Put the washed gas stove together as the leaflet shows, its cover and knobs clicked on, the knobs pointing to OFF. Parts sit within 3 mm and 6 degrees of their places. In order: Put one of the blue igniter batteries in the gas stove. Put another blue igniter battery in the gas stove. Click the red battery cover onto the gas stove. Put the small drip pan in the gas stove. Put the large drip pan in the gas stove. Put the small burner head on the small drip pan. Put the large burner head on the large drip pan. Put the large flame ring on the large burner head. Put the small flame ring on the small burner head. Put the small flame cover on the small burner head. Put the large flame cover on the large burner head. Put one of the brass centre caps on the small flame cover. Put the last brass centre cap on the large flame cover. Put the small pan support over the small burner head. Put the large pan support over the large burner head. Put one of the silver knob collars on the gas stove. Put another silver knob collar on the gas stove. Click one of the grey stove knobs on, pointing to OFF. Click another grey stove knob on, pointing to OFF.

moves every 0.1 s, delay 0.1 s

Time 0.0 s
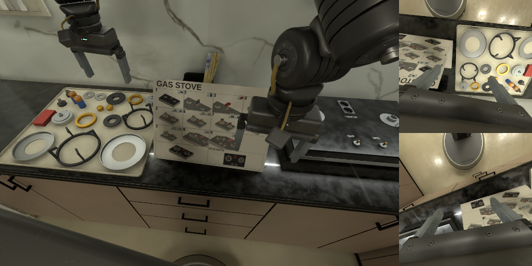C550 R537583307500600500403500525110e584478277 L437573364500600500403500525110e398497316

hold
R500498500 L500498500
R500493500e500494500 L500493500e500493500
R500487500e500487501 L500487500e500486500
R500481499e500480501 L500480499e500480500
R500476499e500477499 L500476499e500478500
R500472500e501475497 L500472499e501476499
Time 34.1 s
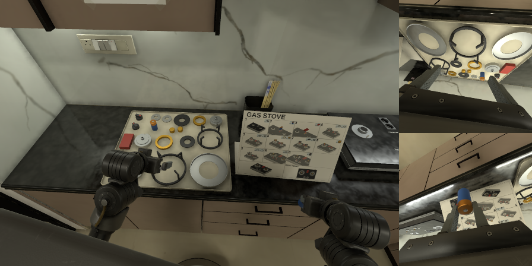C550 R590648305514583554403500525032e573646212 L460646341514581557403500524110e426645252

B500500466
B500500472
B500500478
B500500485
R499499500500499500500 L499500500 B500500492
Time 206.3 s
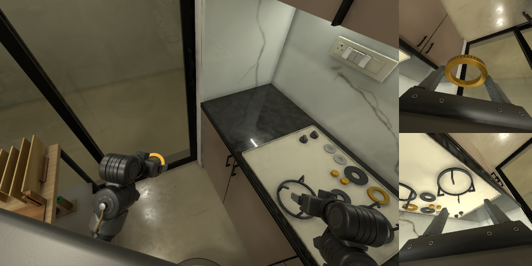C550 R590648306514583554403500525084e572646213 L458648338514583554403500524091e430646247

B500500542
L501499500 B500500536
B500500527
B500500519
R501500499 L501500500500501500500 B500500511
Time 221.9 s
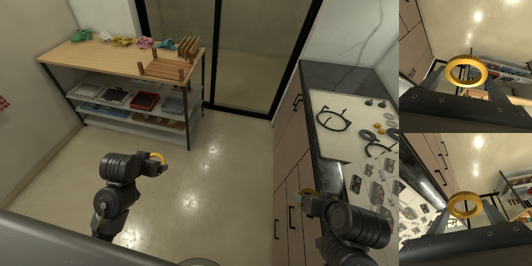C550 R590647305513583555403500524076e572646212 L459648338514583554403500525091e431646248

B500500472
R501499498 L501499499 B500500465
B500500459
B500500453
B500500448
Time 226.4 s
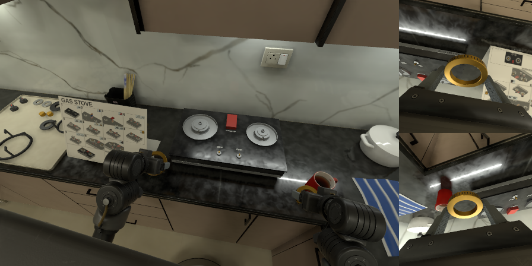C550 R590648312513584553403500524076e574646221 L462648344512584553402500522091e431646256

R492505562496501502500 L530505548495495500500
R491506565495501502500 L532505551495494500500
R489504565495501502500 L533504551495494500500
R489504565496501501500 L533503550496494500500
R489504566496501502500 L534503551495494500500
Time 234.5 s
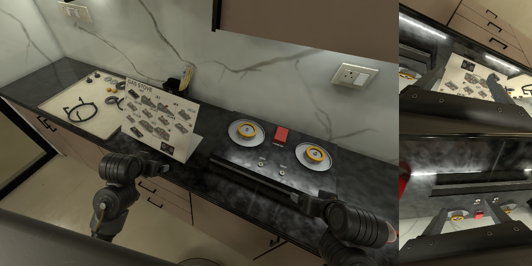C550 R590648306514583555403500524088e573646210 L458648338514583554403500524103e431646249

B500500578
B500500581
R499499500 B500500583
B500500586
B500500587
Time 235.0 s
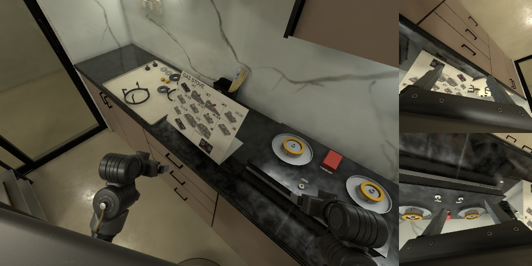C550 R590648306514583555403500524088e573646212 L458648338514583554403500524103e430646248

R500500500 B500500589
B500500589
L499499500 B500500589
B500500587
B500500586
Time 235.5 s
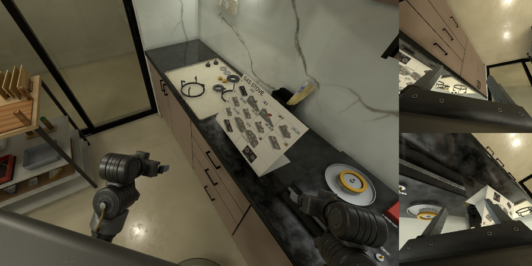C550 R590648306514583555403500524088e573646210 L458648338514583554403500524103e431646250

B500500583
B500500582
B500500580
B500500576
L500500500 B500500571
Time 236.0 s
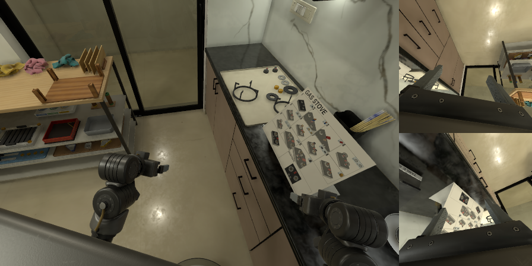C550 R590648306514583555403500524088e573646210 L458648338514583554403500524103e431646250

B500500566
L501500500 B500500563
B500500557
B500500552
R501500499 B500500546
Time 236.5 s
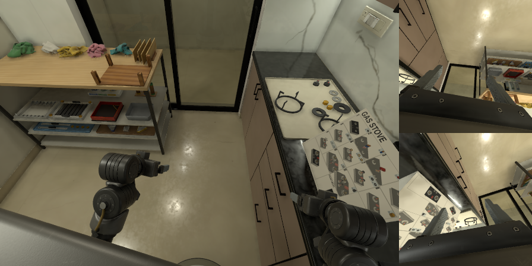C550 R590648306514583555403500524088e573646212 L458648338514583554403500524103e430646248

B500500540
L501500500 B500500533
B500500526
B500500520
B500500513
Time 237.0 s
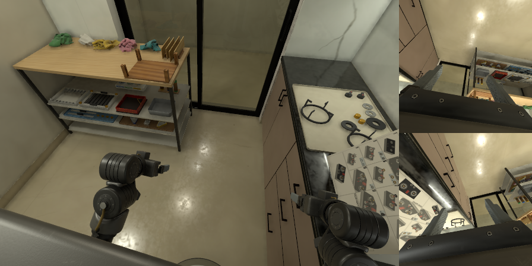C550 R590648306514583555403500524088e573646212 L459648338514583554403500524103e430646248

R501500499 L501500500 B500500506
hold
hold
hold
hold
hold
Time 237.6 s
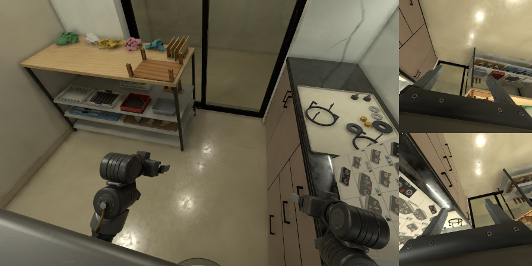C550 R590648305514583555403500524088e572646212 L459648338514583554403500524103e430646248

B502500500
B506500500
B511500500
B515500500
B520500500
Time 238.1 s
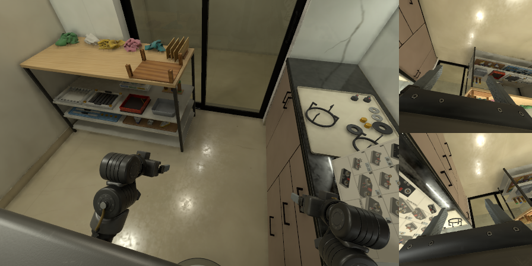C550 R590648305514583555403500524088e573646212 L459648338514583554403500524103e430646249

B526500501
B531500501
B535500500
B539500500
B543500500
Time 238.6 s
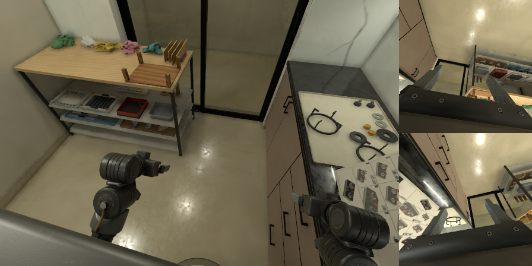C550 R590648305514583555403500524088e572646210 L459648338514583554403500524103e430646246

B547500501
B552500500
B556500500
B558500500
B561500501
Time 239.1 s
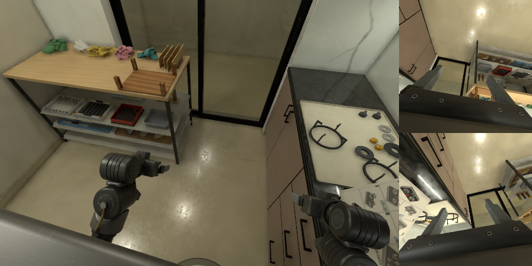C550 R590648305514583555403500524088e572646209 L459648338514583554403500524103e429646245

B565500501
B568500501
B570500500
B572500500
B574500500
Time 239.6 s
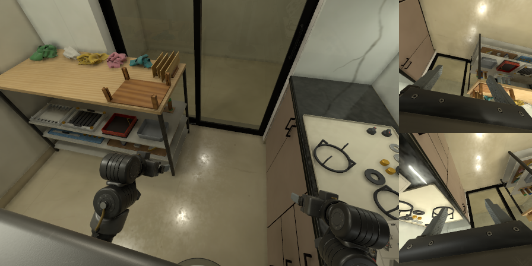C550 R590648305514583555403500524088e573646212 L459648338514583554403500524103e430646248

B575500501
B577500501
B577500501
B578500500
B578500500
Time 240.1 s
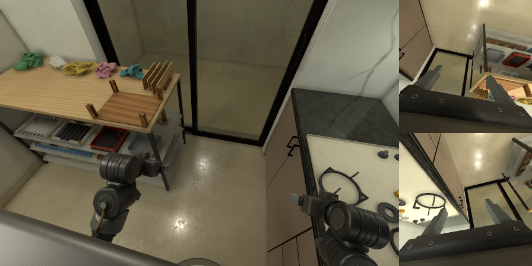C550 R590648305514583555403500524088e573646212 L459648338514583554403500524103e430646248

B578500501
B578500501
B576500501
B576500500
B575500500
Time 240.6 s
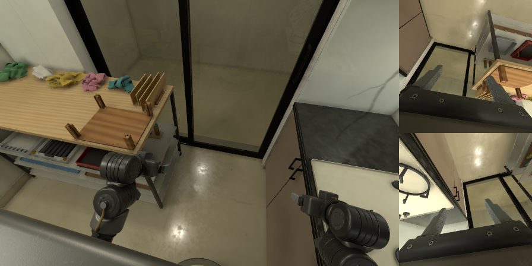C550 R590648305514583555403500524088e573646212 L459648338513583554403500524103e430646248

B574500500
B571500501
B568500501
B567500501
B563500500
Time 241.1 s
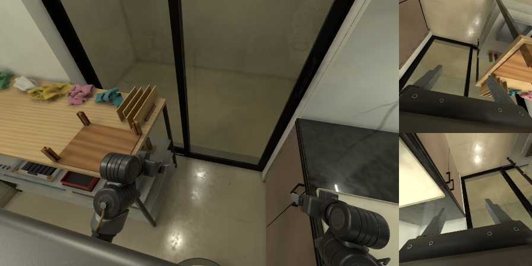C550 R590648305514583555403500524088e572646208 L459648338513583554403500524103e429646244

B559500500
B557500500
B553500501
B550500501
B545500500
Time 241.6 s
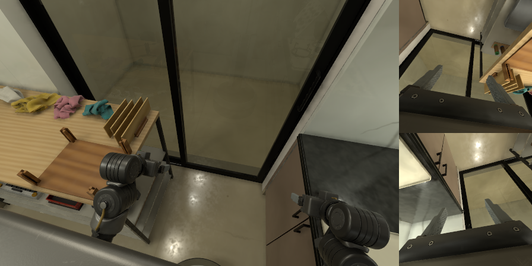C550 R590648305514583555403500524088e572646209 L459648338513583554403500524103e429646245

B541500500
B537500500
B532500500
B528500500
B523500500
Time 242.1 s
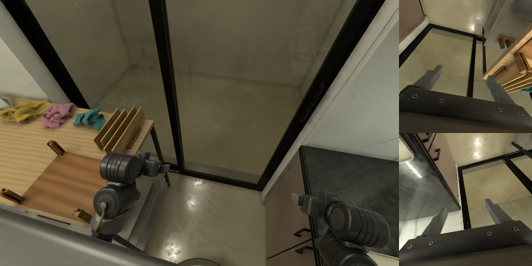C550 R590648305514583555403500524088e572646212 L459648338513583554403500524103e430646248

B518500500
B513500500
B508500500
hold
B501500496
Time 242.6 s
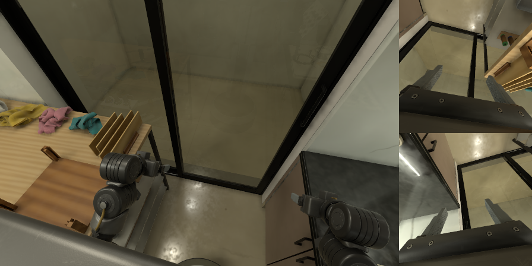C550 R590648305514583554403500524088e572646212 L459648338513583554403500524103e430646248

B500500487
B500500477
R501500500 B500500467
L502500501 B500500459
R501500499 B500500451
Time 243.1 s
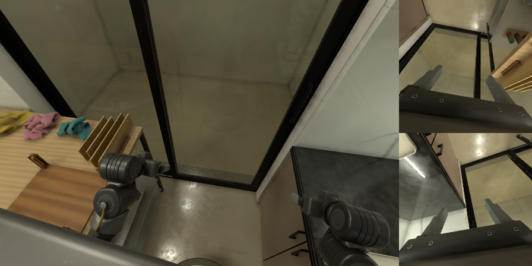C550 R590648305514583555403500524088e573646212 L459648338514583554403500524103e430646248

B500500444
B500500437
B500500431
R501500500 L501500500 B500500425
B500500421
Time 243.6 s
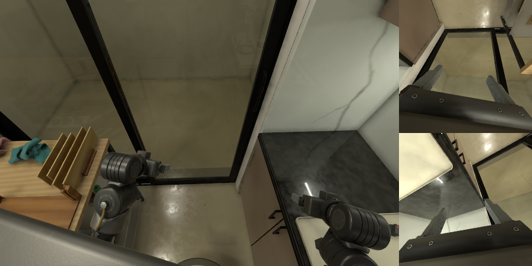C550 R590648305514583555403500524088e573646212 L459648338514583554403500524103e430646248

B500500418
R500500499 B500500417
B500500415
B500500415
B500500415
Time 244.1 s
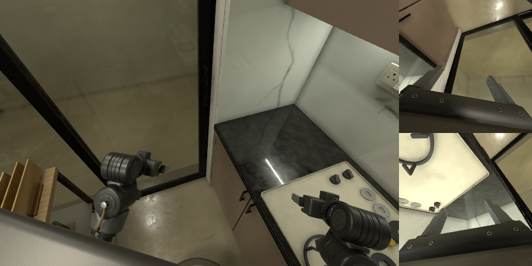C550 R590648305513583555403500524088e572646214 L459648338513583554403500524103e429646246

B500500418
B500500421
B500500426
B500500431
B500500437
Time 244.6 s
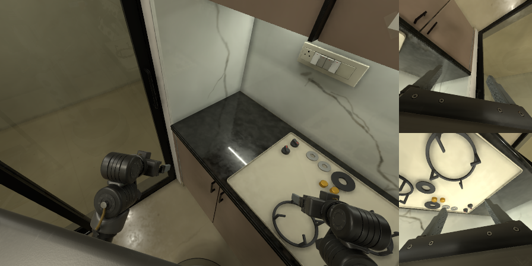C550 R590648305513583555403500524088e572646212 L459648338513583554403500524103e430646248

B500500443
B500500451
R499500501 B500500460
L499500499 B500500469
B500500478
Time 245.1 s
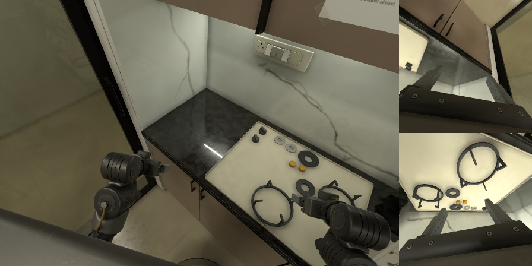C550 R590648305513583555403500524088e572646212 L459648338513583554403500524103e430646248

B500500487
L499500500
hold
L499500500
hold
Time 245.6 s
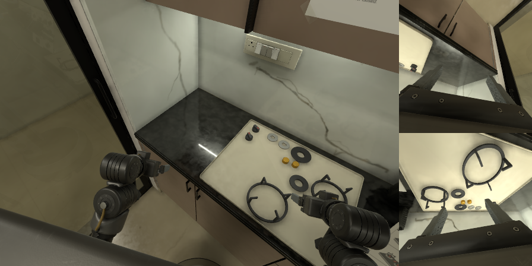C550 R590648305514583555403500524088e572646212 L459648338513583554403500524103e430646248

hold
R508508511498507501506
R516517524496515503500
R523525536494522505500
R527529542493525506500
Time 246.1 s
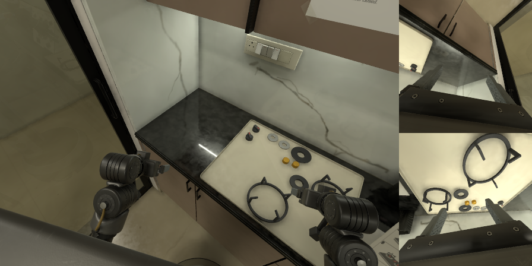C550 R596654314520586547409498541094e581645221 L459648338514583554403500524103e430646248

R528531543493527506500
R527530542493527505500
R524527538494525505500
R521523534494522505500
R516519527495518504500
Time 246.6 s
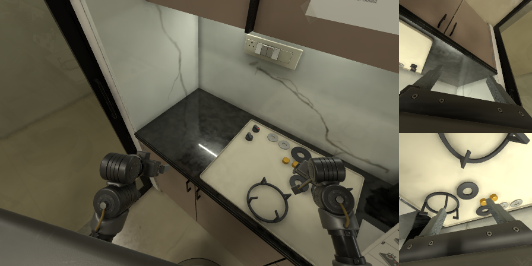C550 R608668332528592527434499575094e593640241 L459648338513583554403500524103e430646248

R512514520497513503500
R506508511499507502500
hold
hold
hold
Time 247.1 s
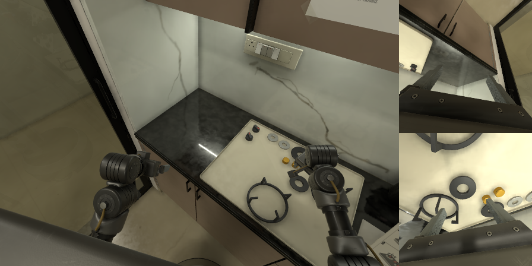C550 R613672340529594518447500585094e594636253 L459648338513583554403500524103e430646248

hold
hold
hold
R500501501
hold
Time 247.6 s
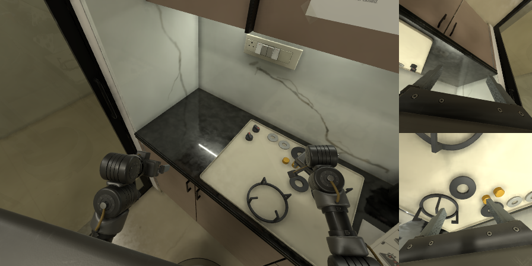C550 R613673340529594519447500585094e594636253 L459648338513583554403500524103e430646248

hold
hold
R500512499
R500525499500501499500
R500532498
R500530499
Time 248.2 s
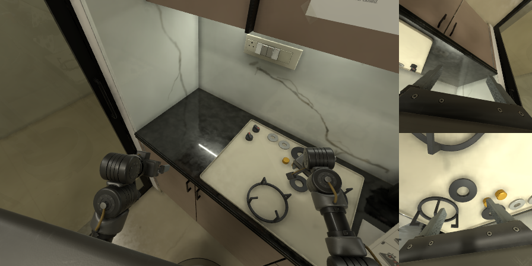C550 R612678340529594518447500585094e593636253 L459648338514583554403500524103e430646248

R499525499
R500518500
R500511500
R500506500
R500503500
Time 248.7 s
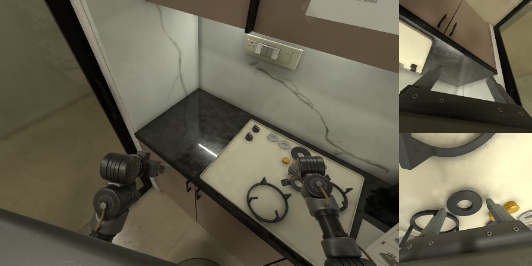C550 R613689340530594518447500585094e592637252 L459648338514583554403500524103e430646248

R501502500500500500480
hold
R500500500
hold
hold
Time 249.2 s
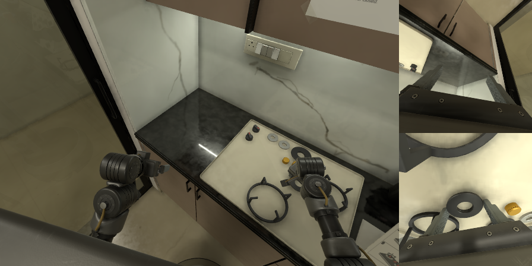C550 R613690340530594518447500585078e592637252 L459648338513583554403500524103e430646248

hold
R500500500500500500495
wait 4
R500499499
hold
hold
hold
R500488500
R500476500
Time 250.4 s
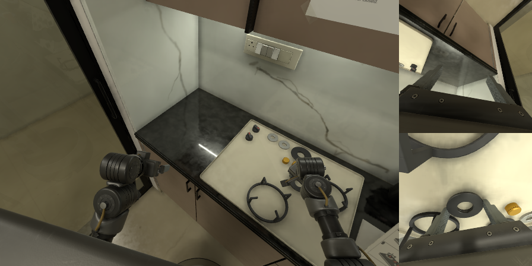C550 R612689339530594518447500585078e592637252 L459648338513583554403500524103e430646248

R500462500500498500500
R498454497501494499500
R492450487503487496500
R484454475505481494500
R477461463506477494500
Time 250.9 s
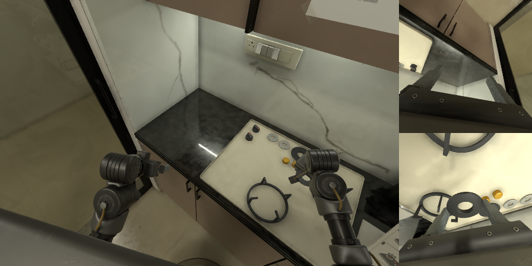C550 R610669336530592525437500578078e594637249 L459648338513583554403500524103e430646248

R473468457506475495500
R472473456505475495500
R472476459505476496500
R474479463505478496500
R478482468505481497500
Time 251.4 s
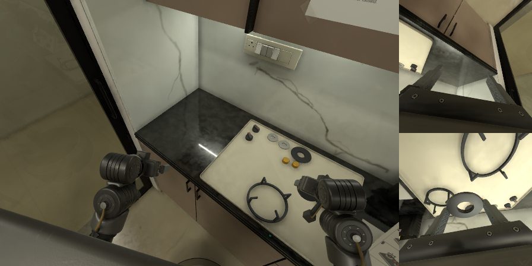C550 R596652314521586547409499541078e582645221 L459648338514583554403500524103e430646248

R483485475504485498500
R487489482502489499500
R493494490501494499500
hold
hold
